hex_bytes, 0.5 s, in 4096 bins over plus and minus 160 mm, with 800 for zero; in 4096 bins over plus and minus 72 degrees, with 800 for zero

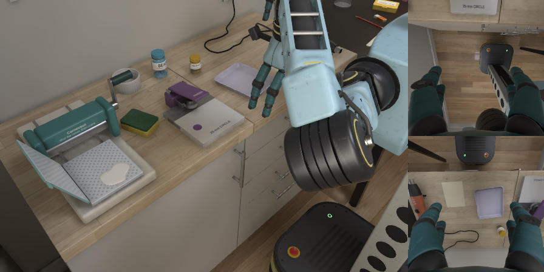R 220 419 946, 0 100 0, -75 0 -67, 112, tips 19 -66 131, 19 66 131, -19 66 131, -19 -66 131. L 150 446 598, 0 100 0, 73 -1 68, 112, tips 19 66 131, 19 -66 131, -19 -66 131, -19 66 131. Camera 668, -2 69 73, 100 3 0

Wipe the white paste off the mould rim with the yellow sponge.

7FA8067F98008008000008008008008008008008008008008008008009F96F983F78B881470000800800800800800800800800800800800800
